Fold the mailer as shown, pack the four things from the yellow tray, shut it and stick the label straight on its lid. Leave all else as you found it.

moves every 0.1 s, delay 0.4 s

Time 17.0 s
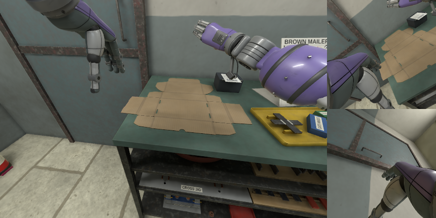C535 R544515397518509598412458520096t515488623i521606624m504606625r487607622e589534278 L467526321500600500487500401096t515512623i521394624m504394625r487393622e397509279 E508535

R505521493476518509500
R507524489477517507500
R509524486477517506500
R512526483476518507500
R514528481476519508500
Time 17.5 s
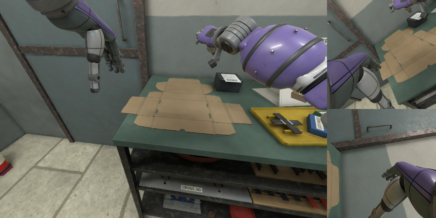C535 R546527398536559572441454567096t515488623i521606624m504606625r487607622e578529284 L467526321500600500487500401096t515512623i521394624m504394625r487393622e397509279 E508535

R517528480478521509500e486489503
R519526480481522509500e488489503
R519519483485520508500e490492501
R517515485488518507500e492494500
R514511488492515506500e495494502
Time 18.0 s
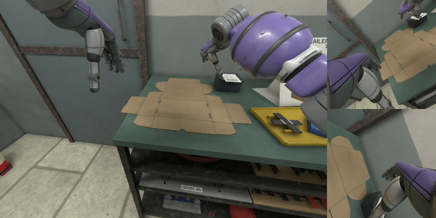C535 R552541388543586529471483594096t515488623i521606624m504606625r487607622e570525287 L467526321500600500487500401096t515512623i521394624m504394625r487393622e397509279 E508535

R511508491494512504500e494495502
R509505494496509503500e495495502
R505502496497505502500e497497499
R503502498499503501500
hold
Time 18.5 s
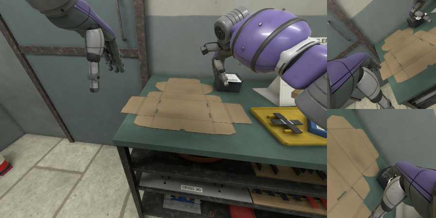C535 R560550379534594496504503600096t515488623i521606624m504606625r487607622e565521288 L467526321500600500487500401096t515512623i521394624m504394625r487393622e397509279 E508535

hold
hold
L504507519500501503500
L509514538500503505500
L512519548500504507500
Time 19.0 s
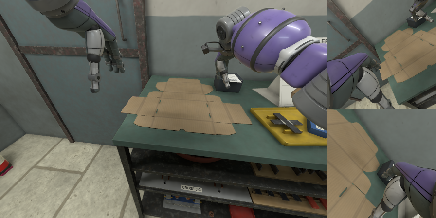C535 R562552378531594490511506599096t515488623i521606624m504606625r487607622e564520288 L467526321500600500487500401096t515512623i521394624m504394625r487393622e397509279 E508535

L511519549501503507500
L511519548501503507500e525503519
L511518548501504507500e527501518
L511518548501504507500e529502518
L511518548501503506500e531505518
